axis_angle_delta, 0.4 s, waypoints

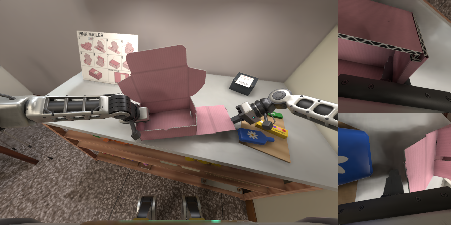R 433 -275 21, 4 64 -76, -7 76 64, 0. L 445 124 25, 42 -11 -90, -4 99 -14, 9. Base. Head 0 49. Camera 118 0 457, 66 0 -75, 0 -100 0

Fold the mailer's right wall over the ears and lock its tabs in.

right position: -0.1 0.9 1.2; rotation: 0.99 0.00 0.16 1.5
left position: 0.0 -0.1 0.0; rotation: 1.00 0.00 0.00 2.5; gripper: 0.0
base: 0.0 0.0 0.0
